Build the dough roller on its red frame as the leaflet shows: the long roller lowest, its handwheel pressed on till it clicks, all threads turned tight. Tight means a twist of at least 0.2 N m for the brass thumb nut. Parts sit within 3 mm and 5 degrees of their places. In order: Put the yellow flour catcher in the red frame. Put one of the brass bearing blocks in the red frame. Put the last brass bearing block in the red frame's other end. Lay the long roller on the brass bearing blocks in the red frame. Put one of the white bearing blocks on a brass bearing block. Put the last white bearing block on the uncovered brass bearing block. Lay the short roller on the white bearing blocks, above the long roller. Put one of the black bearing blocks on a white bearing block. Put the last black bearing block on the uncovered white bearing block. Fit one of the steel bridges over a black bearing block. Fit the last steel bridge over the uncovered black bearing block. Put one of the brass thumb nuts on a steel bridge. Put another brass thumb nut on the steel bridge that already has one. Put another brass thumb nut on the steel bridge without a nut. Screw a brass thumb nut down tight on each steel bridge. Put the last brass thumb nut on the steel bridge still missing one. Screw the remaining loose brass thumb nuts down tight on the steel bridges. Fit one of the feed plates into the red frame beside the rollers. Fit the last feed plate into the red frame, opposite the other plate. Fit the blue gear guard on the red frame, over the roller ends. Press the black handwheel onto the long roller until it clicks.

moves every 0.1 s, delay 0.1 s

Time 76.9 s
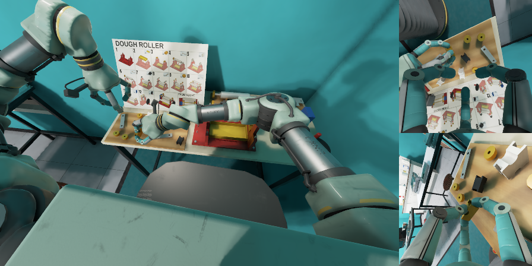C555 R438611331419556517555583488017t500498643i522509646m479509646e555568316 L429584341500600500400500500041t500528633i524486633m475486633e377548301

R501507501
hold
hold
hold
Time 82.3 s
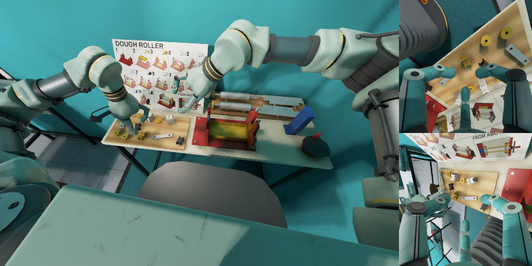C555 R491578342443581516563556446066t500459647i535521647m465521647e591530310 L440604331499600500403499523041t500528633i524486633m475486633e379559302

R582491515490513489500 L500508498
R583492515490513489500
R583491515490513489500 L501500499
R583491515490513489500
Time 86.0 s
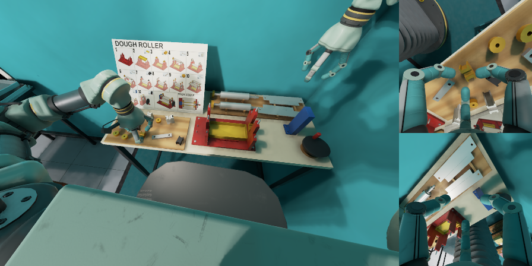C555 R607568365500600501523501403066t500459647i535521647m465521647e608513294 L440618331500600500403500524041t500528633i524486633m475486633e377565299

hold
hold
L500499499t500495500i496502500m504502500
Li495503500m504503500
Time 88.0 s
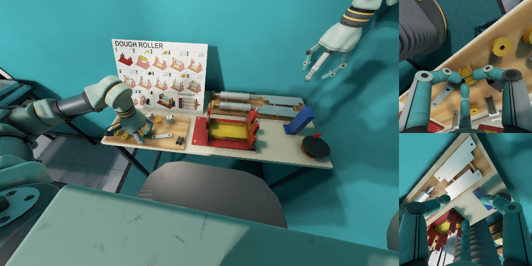C555 R607568365500600501523501403066t500459647i535521647m465521647e609513294 L440621331500600500403500524021t500522633i512491631m485490632e377567299

L518472501500521500500m502504498
L529475503500535500500
L537478504501546499500t500494496i500504499m503505497
L541480505501551499500t500493496i499504499
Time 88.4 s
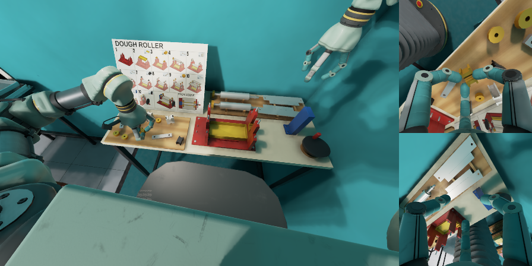C555 R607568365500600501523501403066t500459647i535521647m465521647e609513294 L444614332500600500408500540020t500522633i512491631m486491632e380564303

L543480505501554499500i499505498m504506496
L544480505500555499500
L545479506500555499500
L545480505500555499500i500505499
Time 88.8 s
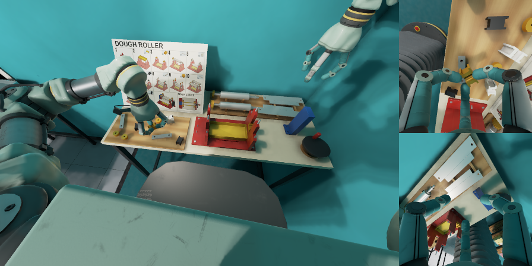C555 R607568365500600501523501403066t500459647i535521647m465521647e609513294 L457608333501600500444500583020t500523633i512491631m485491632e390560314

L545480506501555499500
L544480505501555499500
L544479505502555499500
L544479505502555499500
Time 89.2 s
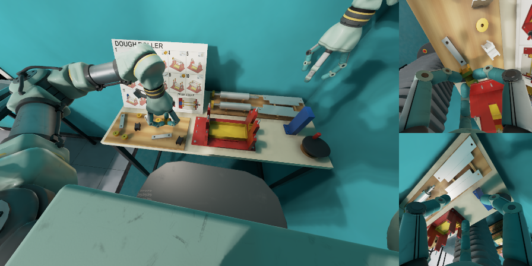C556 R607568365500600501523501403066t500459647i535521647m465521647e608513294 L471602335502600499500501600020t500523633i512492631m486491631e401554323

L544480505502555499500
L544480505502555499500
L544480505502555498500t500492495i501504500m503506497
L544480505502555498500
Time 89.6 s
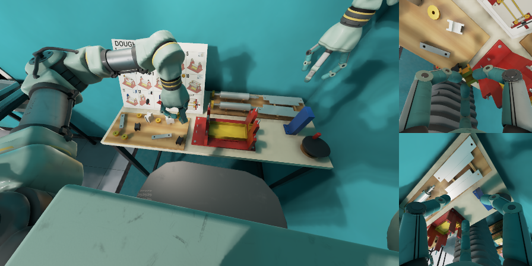C556 R607568365500600501523501403066t500459647i535521647m465521647e608513293 L484596337502600500556499583020t500523633i512492631m486491631e414546330

L544480506502555499500
L543480505502554499500
L541481505502552499500
L536484504501546499500
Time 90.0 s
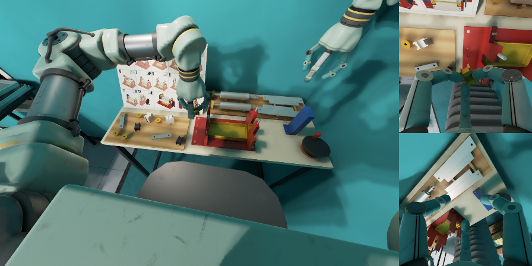C556 R607568365500600501523501403066t500459647i535521647m465521647e608513293 L498590339503600500593497537020t500523633i512491631m486491632e426538334

L528490503501537499500
L519497502501526499500
L510504501
L504507500
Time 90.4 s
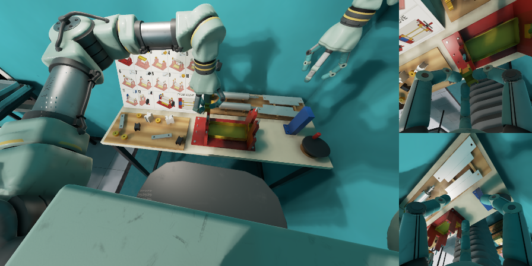C556 R607568365500600501523501403066t500459647i535521647m465521647e608513293 L508587341504600499600496494020t500523633i512491631m486491632e436532335

hold
hold
hold
hold
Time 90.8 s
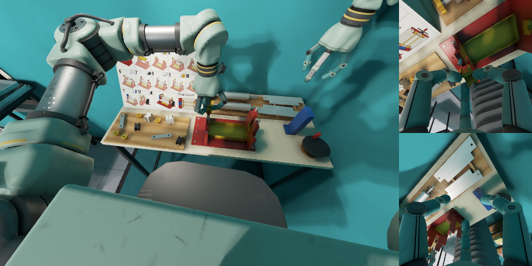C556 R607568365500600501523501403066t500459647i535521647m465521647e608513293 L510589341504600499599496488020t500523633i512491631m486491632e437533335

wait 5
L498499499
hold
hold
hold
hold
L498499498
L498501497501500498500
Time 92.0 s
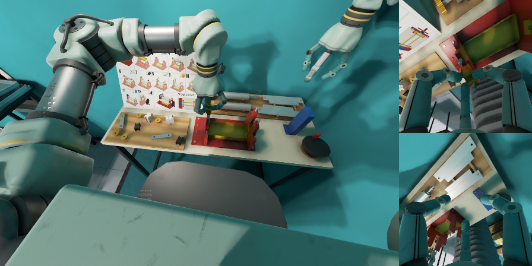C556 R607568365500600501523501403066t500459647i535521647m465521647e608513293 L509589341504600499599496489020t500523633i512491631m486491632e437533335

L497503497
L497505497501499497500
L498506498
L499506498
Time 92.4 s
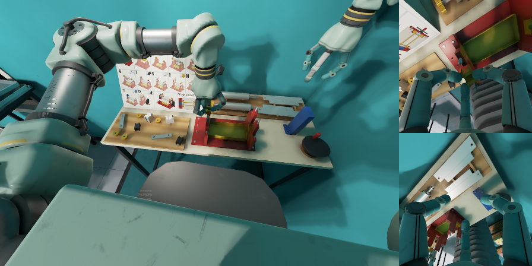C556 R607568365500600501523501403066t500459647i535521647m465521647e608513293 L509590341506600500599494489020t500523633i512491631m486491632e435535335

L499506499
L499506499
L499507499
L499507499
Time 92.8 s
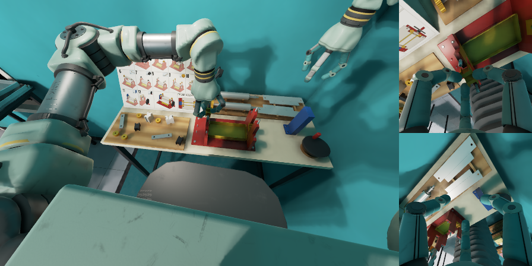C556 R607568365500600501523501403066t500459647i535521647m465521647e608513293 L509593340507600500599493489020t500523633i512491631m486491632e434537336

L499507499
L499506499
L499506499
L499506499
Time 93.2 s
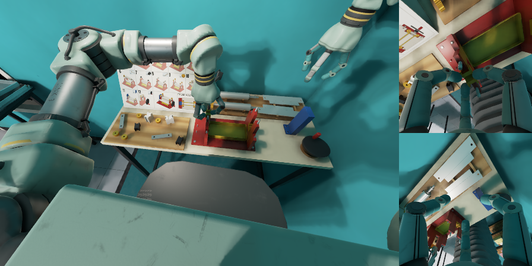C556 R607568365500600501523501403066t500459647i535521647m465521647e608513293 L509595340507600500599493489020t500523633i512491632m485491632e434538336

L498506499
L498506499
L498506499
L498507499
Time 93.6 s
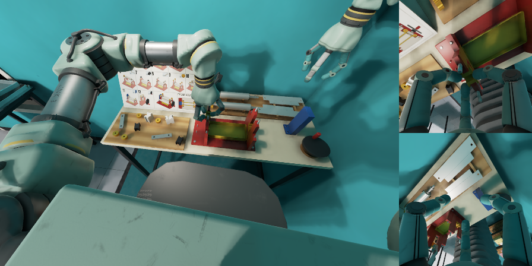C556 R607568365500600501523501403066t500459647i535521647m465521647e608513293 L509597340507600500599493489020t500523633i512492632m485491632e434540336

L498507499
L498507499
L498507499
L498507499
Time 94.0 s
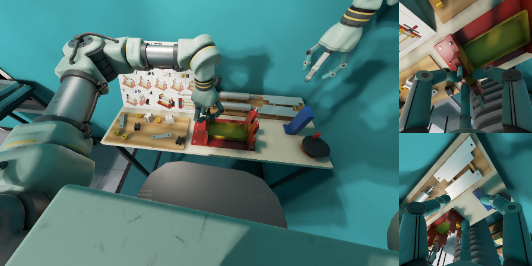C556 R607568365500600501523501403066t500459647i535521647m465521647e608513293 L509600340507600500599493489021t500523633i512492632m485491632e434541336

L498507499
L498506499
L498506499
L498506499
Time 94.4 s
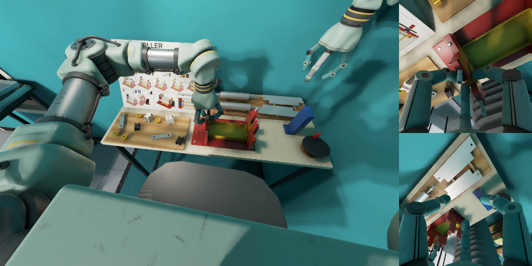C556 R607568365500600501523501403066t500459647i535521647m465521647e608513293 L509602340507600500599493489021t500523633i512492632m485491632e434543336

L498507499
L498507499
L498507499
L498507499
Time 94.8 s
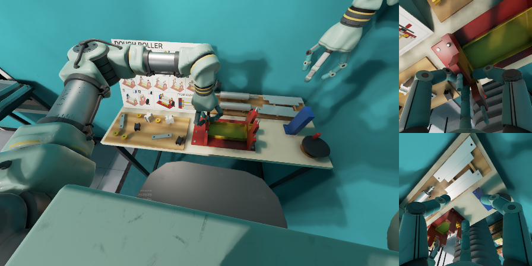C556 R607568365500600501523501403066t500459647i535521647m465521647e608513293 L509605340507600500599493489021t500523633i512492632m485491632e434544336

L498507499
L498506499
L498506498
L498506498e501509500
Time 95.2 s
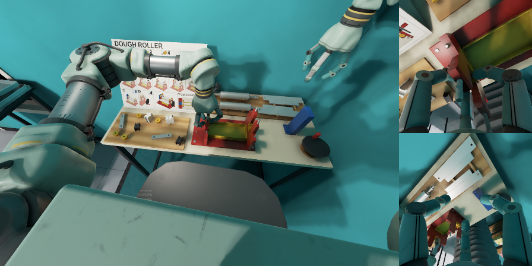C556 R607568365500600501523501403066t500459647i535521647m465521647e608513293 L509607340507600500599493489021t500523633i512492632m485491632e434546336

L498507498
L498507499
L498505499
hold
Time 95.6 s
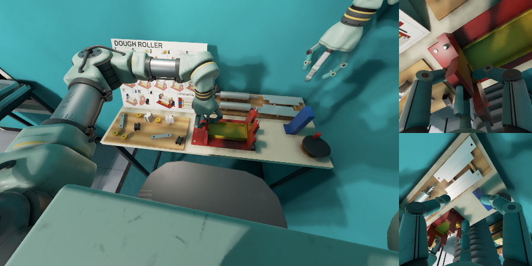C556 R607568365500600501523501403066t500459647i535521647m465521647e608513293 L509609340507600500599493489021t500523633i512492632m486491632e434548336

hold
hold
hold
hold
R489504502500502500500 L498500499t500496498i501502500m501503499
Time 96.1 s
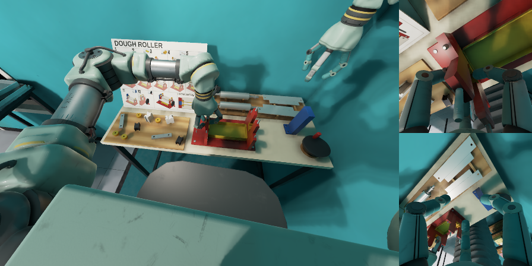C555 R607568365500600501523501403066t500459647i535521647m465521647e608513293 L509610340507600501599493489021t500523633i512492632m485491632e434548336

R477510506501504500500 Lt500500501i500501500m501500500
R460520512502506500500 Lt500502500i501499500m499499500
R447527518503508500500 Lt500503500i503498500m497498500
R437532522504509500500 Lt500504500i504498500m496498500
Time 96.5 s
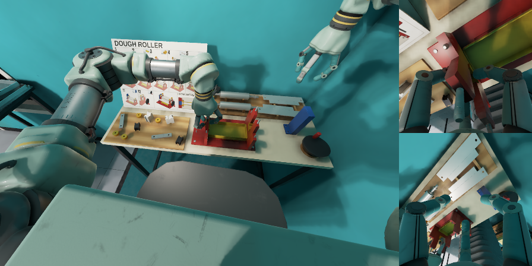C555 R600571368500600502518502402066t500459647i535521647m465521647e607514295 L508610341507600500599493489022t500524633i513491632m485491632e434548336

R431535524505511500500 Lt500506500i509495500m493496500
R428536524505511500500 Lt500504500i508496501
R427537524505511500500 L500496498t500500499m495498501
R428537524505511501500 L500486498i503499501
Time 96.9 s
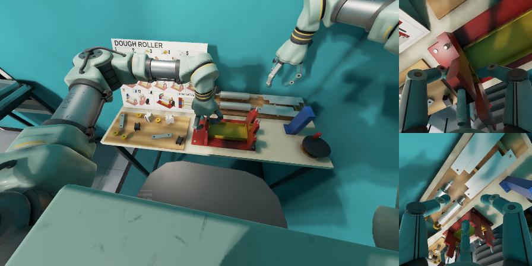C556 R580583375501600506507506400066t500459647i535521647m465521647e600519302 L509610340507600500599493489037t500530633i521487632m479487632e434549336

R428537525505511501500 L500474498t500498500
R432536523505511501500 L500460499
R437533521505510501500 L499452499500501500500i502499500m499499500
R450530517504508500500 L494450501500503500500
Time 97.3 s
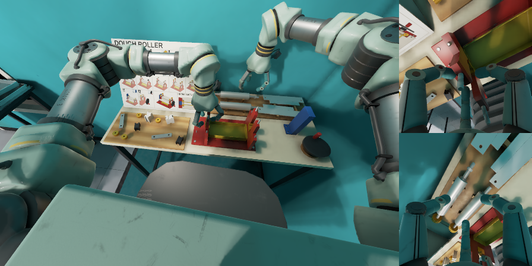C556 R558594384501599511496511401066t500459647i535521647m465521647e586527311 L509602340507600500599493489038t500528633i523486633m477487633e434545336

R463526513503506500500 L487453503500507500500i501500500
R479521508 L474466508501520501500
R490515503 L461481513501533502500
R497508500 L447496517501545503500
